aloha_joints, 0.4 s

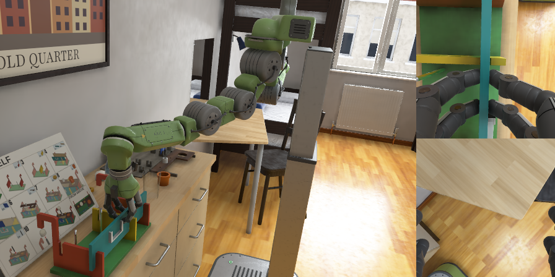R joints 91 -5 81 36 59 -117 89, 161 -721 226, 34 -28 -90, -71 -71 -5, 126, tips 18 -74 147, 18 74 147, -18 74 147, -18 -74 147. L joints 62 40 27 25 54 -128 -15, 361 661 113, 3 -22 -98, -100 -1 -3, 1, tips 18 7 145, 18 -10 146, -18 -10 145, -18 8 145. Torso joints 762. Base. Camera -92 1504 686, 24 -92 -32, -96 -28 9
[1.089, 0.705, 0.474, 0.431, 0.936, -2.237, -0.267, 0.01, 0.018, 0.007, 0.145, 0.018, -0.010, 0.146, -0.018, -0.010, 0.145, -0.018, 0.008, 0.145, 1.585, -0.085, 1.411, 0.634, 1.037, -2.034, 1.548, 1.00, 0.018, -0.074, 0.147, 0.018, 0.074, 0.147, -0.018, 0.074, 0.147, -0.018, -0.074, 0.147, 0.762, 0.000, 0.000, 0.000]

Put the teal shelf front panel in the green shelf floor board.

[1.088, 0.716, 0.437, 0.436, 0.911, -2.199, -0.292, 0.00, 0.018, -0.030, 0.117, 0.018, 0.042, 0.094, -0.018, 0.039, 0.101, -0.018, -0.038, 0.106, 1.586, -0.084, 1.410, 0.633, 1.037, -2.034, 1.548, 1.00, 0.018, -0.074, 0.147, 0.018, 0.074, 0.147, -0.018, 0.074, 0.147, -0.018, -0.074, 0.147, 0.762, 0.000, 0.000, 0.000]
